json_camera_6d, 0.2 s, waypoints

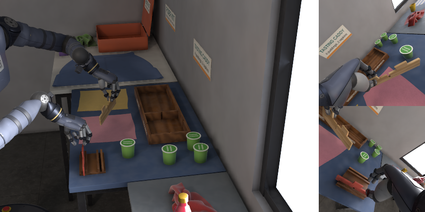R -303 136 1625, 9 89 45, 99 -14 8, 22, tips 15 28 124, 24 65 125, 6 65 125, -10 40 66, -21 39 60. L -211 -36 1864, 11 90 42, -99 4 16, 1, tips 15 -38 125, 25 -53 126, 7 -55 125, -10 -42 56, -22 -42 51. Base. Camera 960, -1 -90 -44
{"right": {"position": [-0.303, 0.136, 1.625], "rotation": [-0.139, -0.435, 0.890, 0.986, -0.142, 0.084], "gripper": 0.022, "thumb": [0.015, 0.028, 0.124], "index": [0.024, 0.065, 0.125], "middle": [0.006, 0.065, 0.125], "ring": [-0.010, 0.040, 0.066], "little": [-0.021, 0.039, 0.060]}, "left": {"position": [-0.211, -0.036, 1.864], "rotation": [-0.129, 0.436, -0.890, -0.986, 0.042, 0.164], "gripper": 0.001, "thumb": [0.015, -0.038, 0.125], "index": [0.025, -0.053, 0.126], "middle": [0.007, -0.055, 0.125], "ring": [-0.010, -0.042, 0.056], "little": [-0.022, -0.042, 0.051]}, "base": [0.000, 0.000, 0.000]}

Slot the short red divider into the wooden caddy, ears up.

{"right": {"position": [-0.300, 0.142, 1.652], "rotation": [-0.165, -0.438, 0.884, 0.982, -0.160, 0.104], "gripper": 0.022, "thumb": [0.015, 0.028, 0.124], "index": [0.024, 0.065, 0.125], "middle": [0.006, 0.065, 0.125], "ring": [-0.010, 0.040, 0.066], "little": [-0.021, 0.039, 0.060]}, "left": {"position": [-0.209, -0.042, 1.875], "rotation": [-0.145, 0.436, -0.888, -0.983, 0.035, 0.178], "gripper": 0.000, "thumb": [0.018, -0.059, 0.117], "index": [0.021, -0.042, 0.122], "middle": [0.006, -0.047, 0.121], "ring": [-0.010, -0.042, 0.057], "little": [-0.021, -0.041, 0.052]}, "base": [0.000, 0.000, 0.000]}
